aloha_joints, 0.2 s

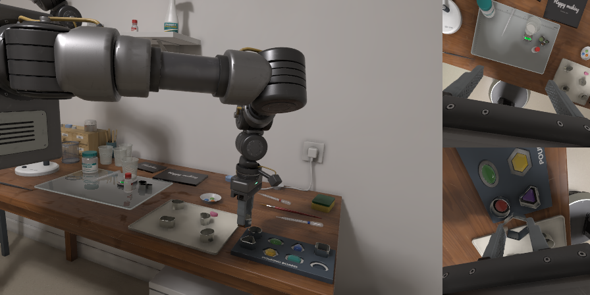R joints 91 50 -113 94 -68 -1 39, 511 -402 836, 0 1 -100, -100 -8 0, 37. L joints 143 27 -111 132 -70 25 -153, 425 201 1161, 25 7 -97, 28 -96 0, 110. Torso joints 734. Base. Camera -191 -743 1209, 83 51 -22, 54 -84 6
[2.491, 0.480, -1.931, 2.299, -1.228, 0.432, -2.670, 1.00, 1.580, 0.871, -1.966, 1.639, -1.179, -0.016, 0.682, 0.33, 0.734, 0.000, 0.000, 0.000]

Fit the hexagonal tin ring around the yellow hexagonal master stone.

[2.496, 0.480, -1.930, 2.295, -1.230, 0.439, -2.674, 1.00, 1.575, 0.981, -1.982, 1.581, -1.165, 0.001, 0.463, 0.31, 0.731, 0.000, 0.000, 0.000]
